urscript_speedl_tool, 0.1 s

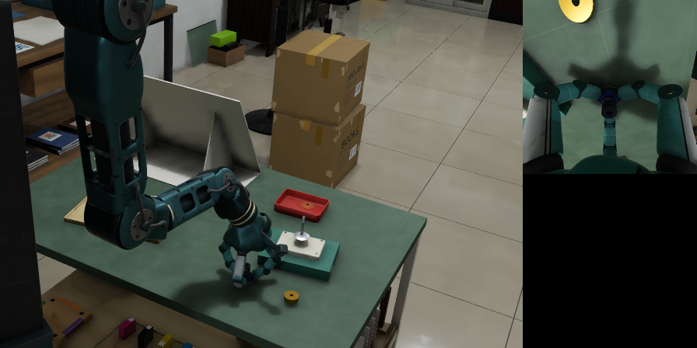R 28 858 1127, 0 100 0, -96 0 -29, 28, tips 0 -24 136, 19 11 136, -18 10 137. Base. Camera 871, 4 47 88, 100 -7 0

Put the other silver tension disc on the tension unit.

speedl(in_tool([-0.031, -0.076, -0.137, 0.01, 0.00, 0.04]), a=5)
rq_move(233)
set_thumb([0.000, 0.000, 0.000])
set_index([0.000, 0.000, 0.000])
set_middle([0.010, -0.008, -0.002])
set_base([0.000, 0.000, 0.00])
